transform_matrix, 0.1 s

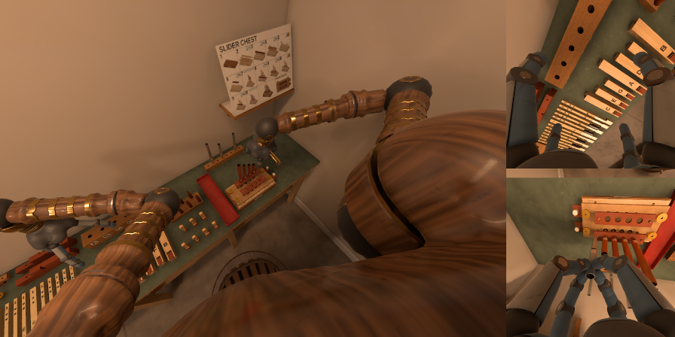R 567 -286 1033, 30 -8 -95, 50 86 8, 12, tips 0 -14 178, 16 0 178, 0 17 178, -16 0 178. L 536 541 980, 0 0 -100, 0 -100 0, 195, tips 0 110 179, 110 0 179, 0 -110 179, -110 0 179. Base. Head -25 56. Camera 101 -32 1715, 50 -24 -83, -42 -91 0
right matrix: -0.813 0.501 0.297 0.567 0.501 0.862 -0.080 -0.286 -0.296 0.083 -0.952 1.033; gripper: 0.012; thumb: 0.000 -0.014 0.178; index: 0.016 0.000 0.178; middle: 0.000 0.017 0.178; ring: -0.016 0.000 0.178
left matrix: 1.000 0.000 -0.003 0.536 0.000 -1.000 0.000 0.541 -0.003 0.000 -1.000 0.980; gripper: 0.195; thumb: 0.000 0.110 0.179; index: 0.110 0.000 0.179; middle: 0.000 -0.110 0.179; ring: -0.110 0.000 0.179
base: 0.000 0.000 0.000
head: -0.438 0.980

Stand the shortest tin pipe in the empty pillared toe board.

right matrix: -0.816 0.504 0.282 0.524 0.505 0.860 -0.076 -0.274 -0.281 0.080 -0.956 1.022; gripper: 0.000; thumb: 0.000 -0.008 0.174; index: 0.005 0.000 0.172; middle: 0.000 0.007 0.172; ring: -0.006 0.002 0.172
left matrix: 1.000 0.000 -0.002 0.536 0.000 -1.000 0.000 0.541 -0.002 0.000 -1.000 0.980
head: -0.435 0.980
